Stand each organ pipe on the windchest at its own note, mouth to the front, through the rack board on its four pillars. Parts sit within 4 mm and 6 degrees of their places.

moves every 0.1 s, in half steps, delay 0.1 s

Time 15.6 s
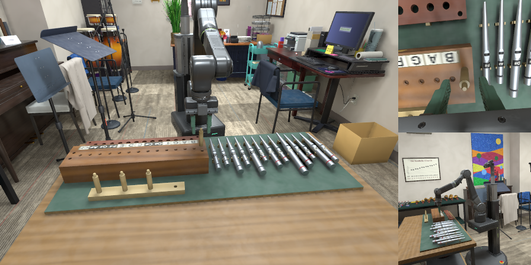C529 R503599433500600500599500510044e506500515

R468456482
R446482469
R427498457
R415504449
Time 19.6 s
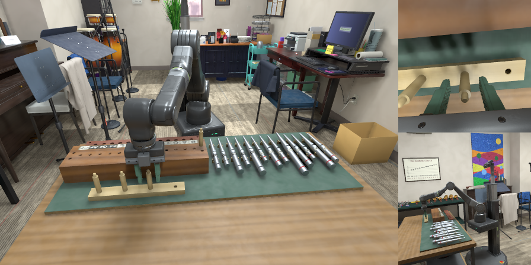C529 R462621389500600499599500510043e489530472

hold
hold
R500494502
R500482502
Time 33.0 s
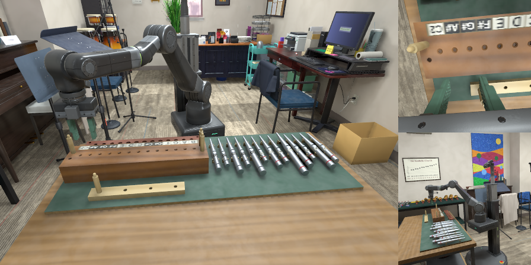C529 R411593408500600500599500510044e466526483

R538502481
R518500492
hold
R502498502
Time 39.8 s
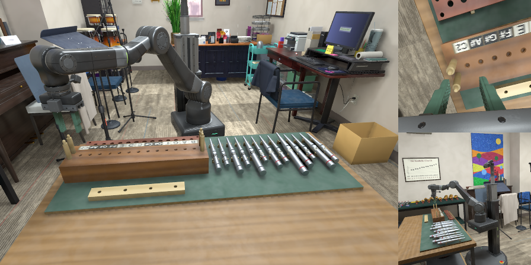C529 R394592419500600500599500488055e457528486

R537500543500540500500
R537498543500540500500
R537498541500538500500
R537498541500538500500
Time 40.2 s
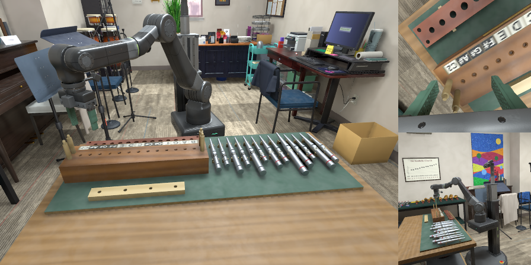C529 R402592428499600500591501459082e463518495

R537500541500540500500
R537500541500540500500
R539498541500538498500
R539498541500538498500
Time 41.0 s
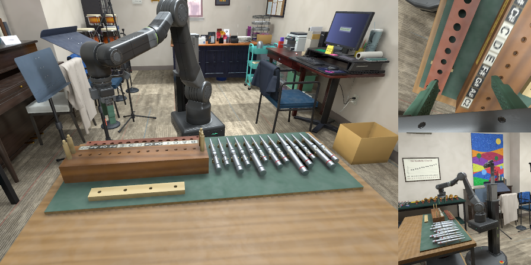C529 R417592445500600500553500415082e475505511

R537500541500538500500
R537500541500538500500
R535500540500536500500
R533500536500534500500
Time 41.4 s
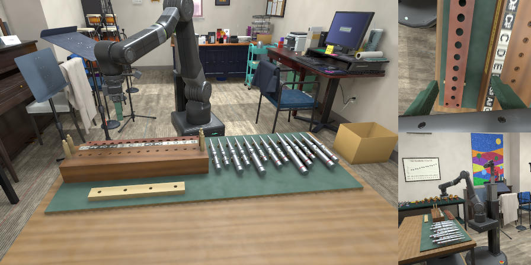C529 R425593454499600500527500404082e480500519

R524500528500526498500
R516498518500516498500
R508498510500508500500
hold
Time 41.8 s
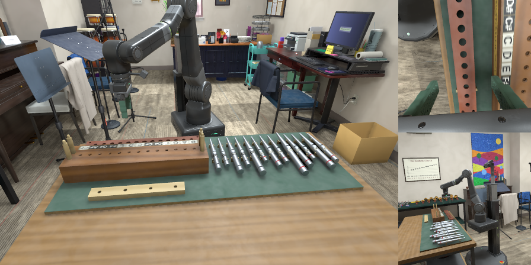C529 R429593459500600500511500401082e484498524

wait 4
R502500500
hold
hold
hold
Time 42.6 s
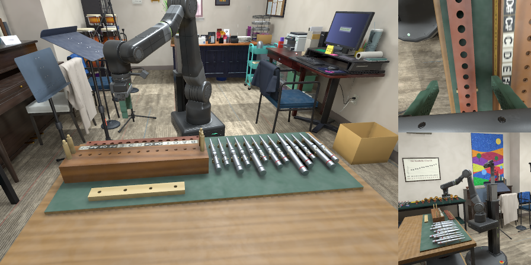C529 R429593459500600500511500401082e484498524

R508512502
R516528504
R526550506
R534568506
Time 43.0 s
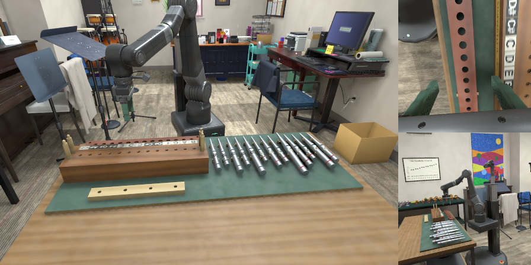C529 R431597459500600500510500401082e484498524

R540582505
R540586505
R534582506
R526574506
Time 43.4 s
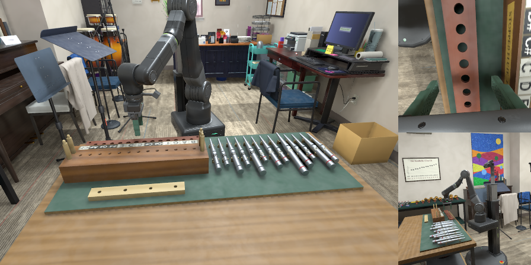C529 R439615460500600500511500401082e484499519

R516562504
R508552502
R502542502
R500532502
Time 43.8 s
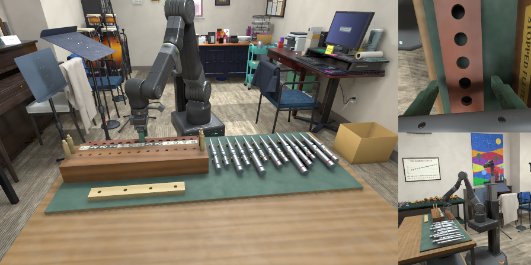C529 R442628460500600500511500401082e482502512

R500516502
R502504502
hold
R502498502500500500464
hold
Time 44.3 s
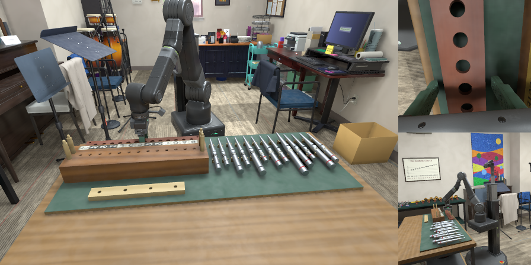C529 R442631460500600500511500401082e481504509

hold
hold
hold
hold
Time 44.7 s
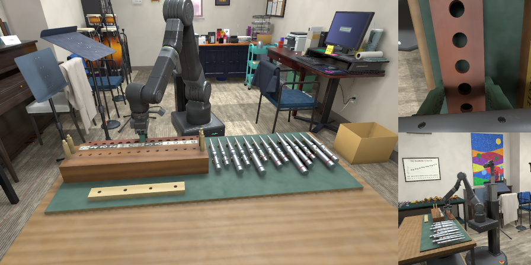C529 R442631460500600500511500401057e481504509

R502492500
R502480500
R502460500
R502438500
R502420498
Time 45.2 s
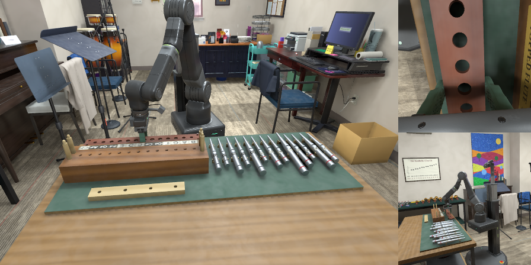C529 R442627460500600500511500401057e482503512

R500412494
R502410492
R504410488
R506416472
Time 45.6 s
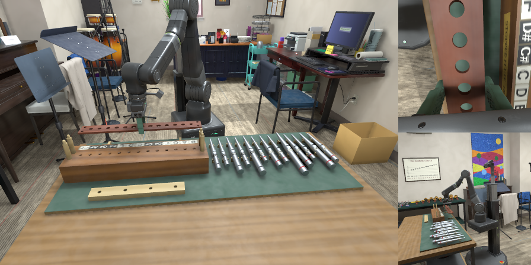C529 R442610459500600500511500401057e486498521

R505430452
R507452432
R509476418
R511492412
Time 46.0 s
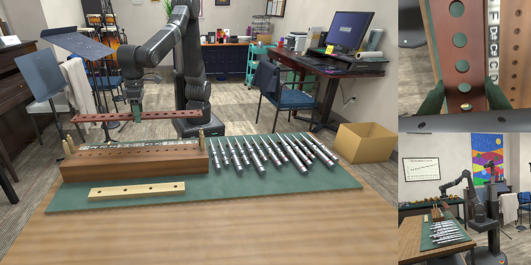C529 R443595449500600500510500401057e488498521

R511498410
R511498418
R509502430
R507508450
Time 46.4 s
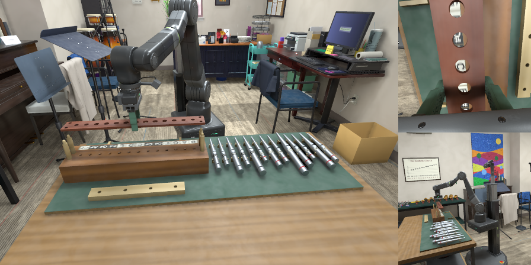C529 R445594430500600501510501401057e486504507

R506518476
R502516494
R502508500
hold
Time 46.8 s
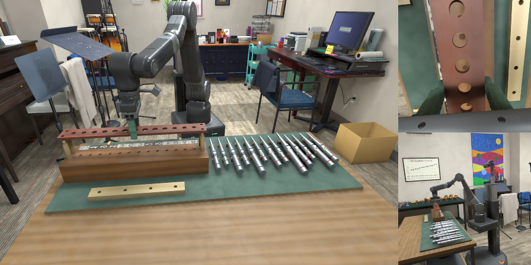C529 R446597423500600500511500401057e485507501

hold
hold
hold
R500496504
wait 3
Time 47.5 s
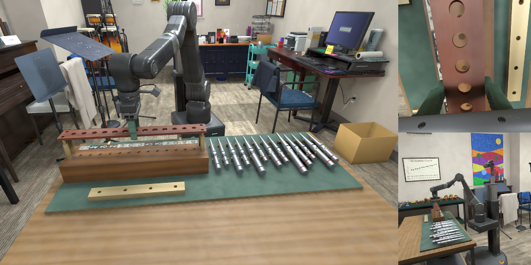C529 R446598423500600500511500401057e485507501

R500500504
R500504504
R502506502
R502508502
R502508502
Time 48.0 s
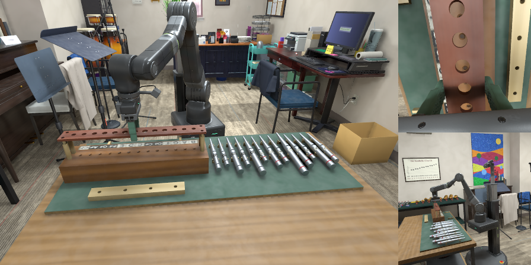C529 R445599423500600500511500401057e485508501

R502508502
R502508502
R500508502
R500504504
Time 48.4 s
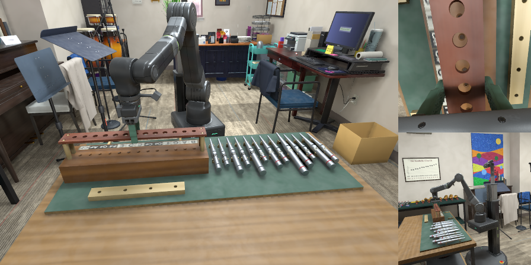C529 R446601423500600500511500401057e485508500

hold
R502500504
R502500502
hold
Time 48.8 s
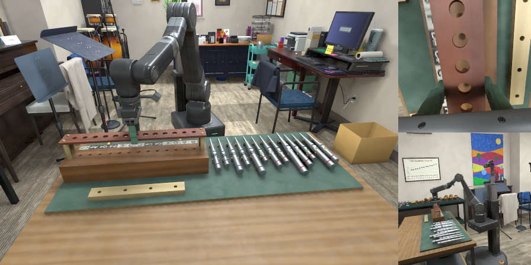C529 R445602423500600500511500401057e485508500

R502498502
hold
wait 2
R500498504500500500518
hold
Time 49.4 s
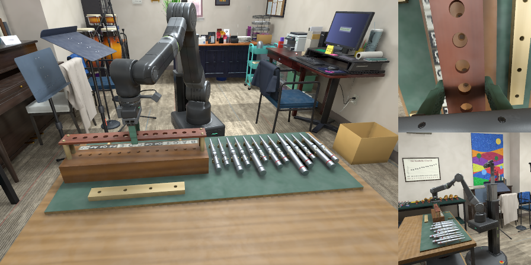C529 R446602423500600500511500401057e485508500

hold
R502498502
R502494502
R502482502
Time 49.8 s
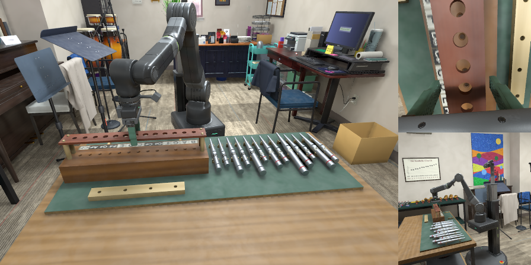C529 R445602423500600500511500401075e485508500

R502464502
R502444502
R502436502
R502446504
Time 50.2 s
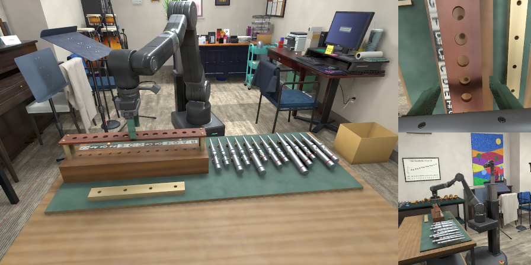C529 R446593423500600500511500401075e485507502

R500464504
R500484502
hold
hold
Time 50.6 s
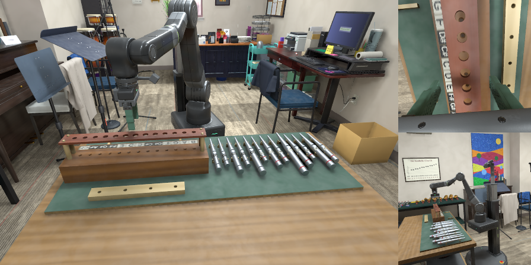C529 R445587423500600500511500401075e486506504

R502498502
B501502499
B503512495
B506526490
B509540484
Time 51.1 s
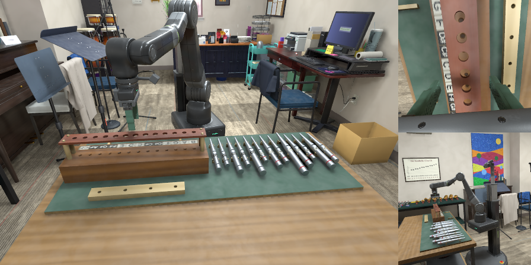C529 R446587423500600500510500401075e487506504

B512550480
B514556478
B514555479
B512550481
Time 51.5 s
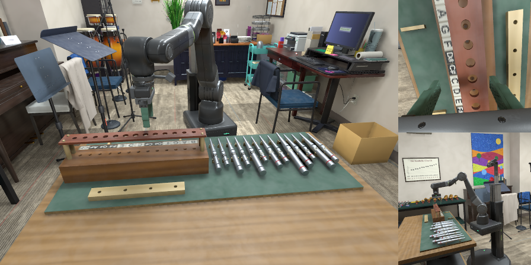C529 R459587428500600500505500400075e504506506

B509540484
B506526489
B503511495
hold
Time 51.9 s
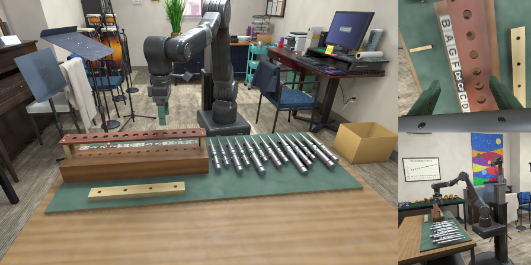C529 R471587432500600500500500400075e519506507

hold
hold
hold
R512498502500496498474
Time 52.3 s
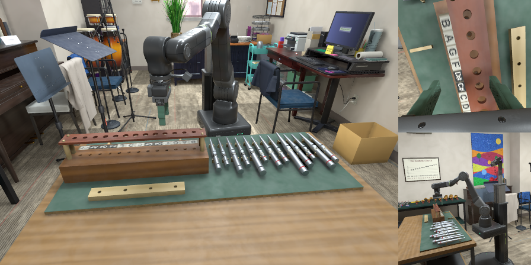C529 R470587432500600500500500400075e519506507

R525500505500490496500
R541502507499480494500
R557502507501472494500
R569502507501468492500
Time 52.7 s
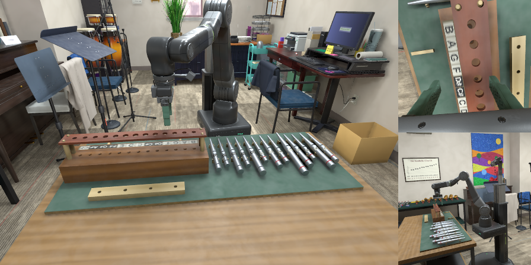C529 R475588432503600500507500400066e521505508

R576504509503466490500
R576504511502464488500
R578504510504462487500
R578504510505464489500
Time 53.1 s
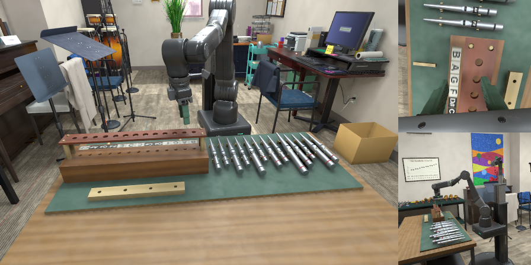C529 R490589433509600503532500405049e526503511

R578506510505464489500
R578504510507464489500
R576504511507464489500
R576508511507464491500
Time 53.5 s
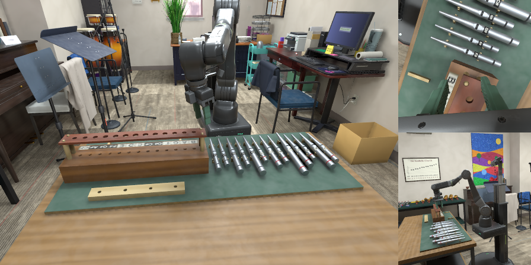C529 R507590435515598511557500417049e530502511

R574512511507462491500
R572516511509462491500
R570518509509464493500
R570522509509464493500
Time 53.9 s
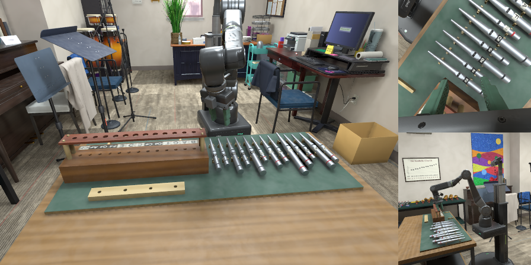C529 R523593437517596521577500436049e535503509

R570524509509464493474
R567528508511464495500
R567528508511464495500
R567528508509464495500
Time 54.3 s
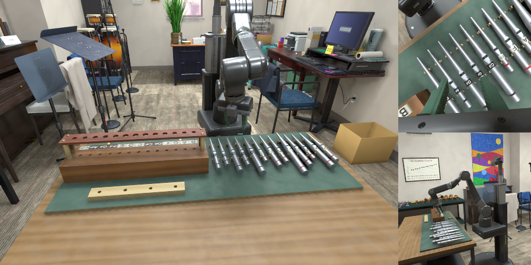C529 R537598439514594532591500459047e541506504

R565528508510464497500
R564528508512464499500
R563528506512464499500
R559526507510466499500
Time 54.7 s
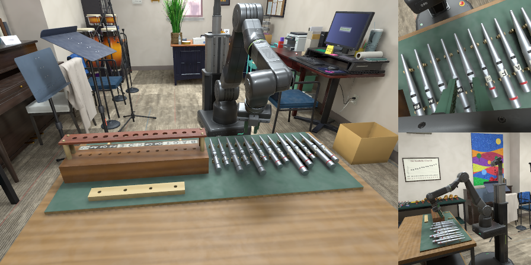C529 R551605440506590543599501485023e549510498

R551522506508470499500
R537516505506478499500
R525510503504486500500
R512504502502494500500
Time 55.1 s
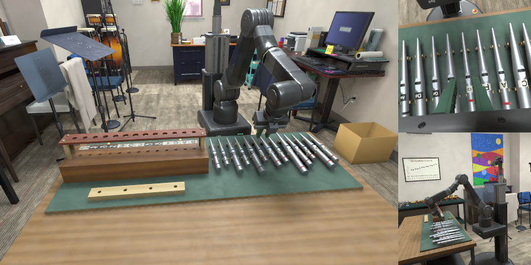C529 R562610441496587549600500507023e557514494

hold
hold
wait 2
R498498500
R496500500
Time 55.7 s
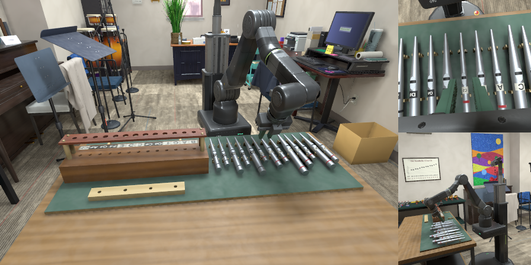C529 R564610441495587549600500510023e558515493

hold
hold
hold
R498512502
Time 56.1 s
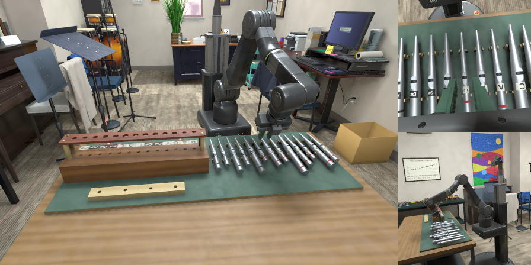C529 R563610441495587549600500510023e558515493

R498530502
R498550502
R498562502500498498500
R498560500
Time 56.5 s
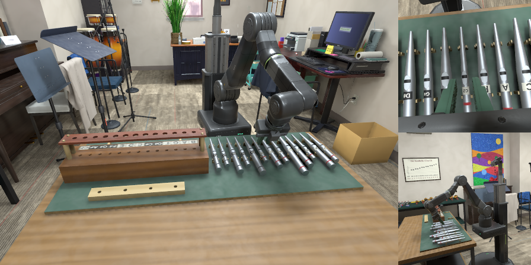C529 R563618441495587550599500510023e559517490

R500552500500500500500
R500540502
R500530502
R498516502
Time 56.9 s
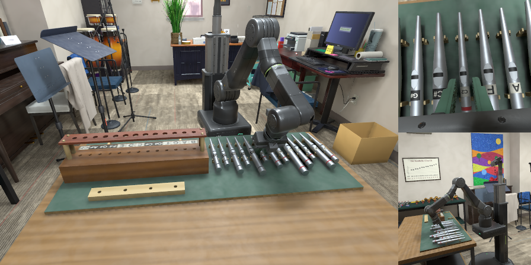C529 R563629441495586550599500511023e560521485

hold
hold
R500498502500500500484
hold
hold
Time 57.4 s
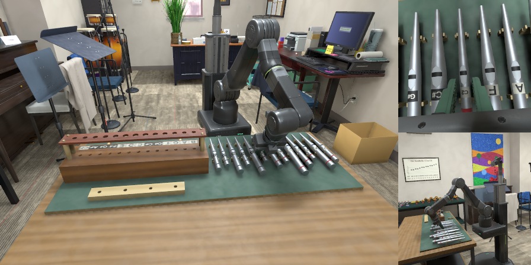C529 R563630441495587550599500511023e561522484

hold
R498496500
R498482500
R496464500498500500500
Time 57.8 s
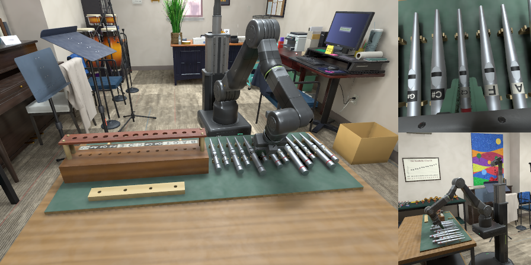C529 R563630441495586550599500511014e561522484

R484444500494500499500
R469430496488500498500
R453422492482502498500
R440418491478502499500
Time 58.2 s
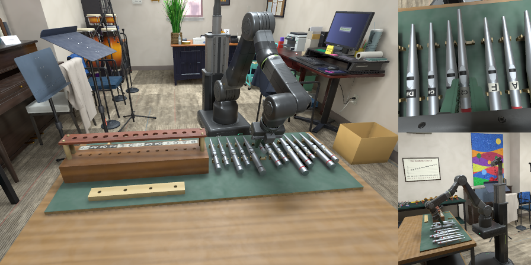C529 R559618440496590544599499510014e557516491

R432416490476502499500
R432416488473502497500
R432416488474502499500
R432416488474502499500
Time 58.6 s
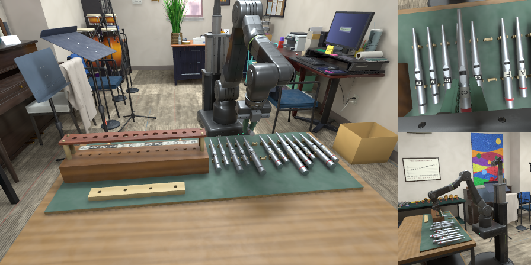C529 R544600437498596527600499509014e548506504

R432416488474502499500
R432414488474504499500
R432414488474502499500
R430416487474502499500
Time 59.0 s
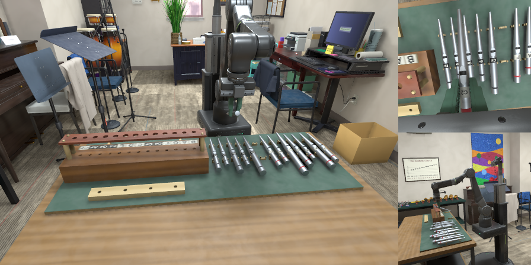C529 R530582434500600508600500507014e542500517

R422424488472502499500
R414434487471502498500
R406450488471504498500
R398468487472504499500
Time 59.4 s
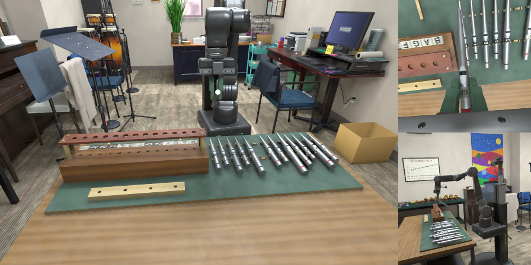C529 R512567431502599487600499505014e537497526

R393482485472502501500
R391492485472502501500
R392496487474504499500
R394496487474504499500
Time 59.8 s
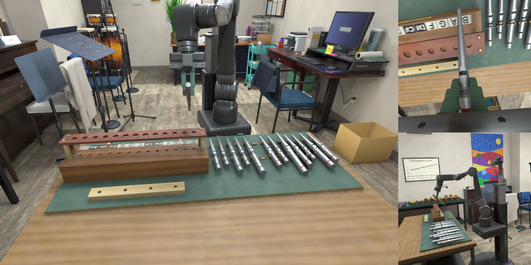C529 R489564428502594467600499503014e532496529

R394496487474502501500
R392498487472502501500
R392498487472502501500
R392494487474504501500
